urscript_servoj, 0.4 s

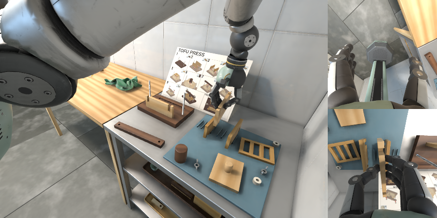R joints 23 123 -53 95 -59 30 37, 259 -700 165, 5 4 -100, 71 70 6, 6, tips 0 -13 144, 23 12 146, 0 12 146, -23 11 146. L joints 118 8 -109 99 -71 25 -90, 485 -12 189, 0 0 -100, 0 -100 0, 126, tips 0 76 145, 23 -74 147, 0 -74 147, -23 -74 147. Torso joints 716. Base. Camera -195 -368 483, 81 -19 -55, -22 -97 0
servoj([0.4068, 2.1460, -0.9337, 1.6541, -1.0229, 0.5315, 0.6465]) # right
rq_move(242) # right
set_thumb([0.000, -0.013, 0.144]) # right
set_index([0.023, 0.012, 0.146]) # right
set_middle([0.000, 0.012, 0.146]) # right
set_ring([-0.023, 0.011, 0.146]) # right
servoj([2.0538, 0.1413, -1.9084, 1.7203, -1.2364, 0.4332, -1.5708]) # left
rq_move(0) # left
set_thumb([0.000, 0.076, 0.145]) # left
set_index([0.023, -0.074, 0.147]) # left
set_middle([0.000, -0.074, 0.147]) # left
set_ring([-0.023, -0.074, 0.147]) # left
set_torso([0.716])
set_base([0.000, 0.000, 0.0000])

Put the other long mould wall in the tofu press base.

servoj([0.0389, 2.1234, -0.5285, 1.6117, -1.0459, 0.5790, 0.3110]) # right
rq_move(255) # right
set_thumb([0.000, 0.006, 0.135]) # right
set_index([0.023, 0.002, 0.142]) # right
set_middle([0.000, 0.001, 0.142]) # right
set_ring([-0.023, 0.000, 0.142]) # right
set_base([0.000, 0.000, 0.0002])
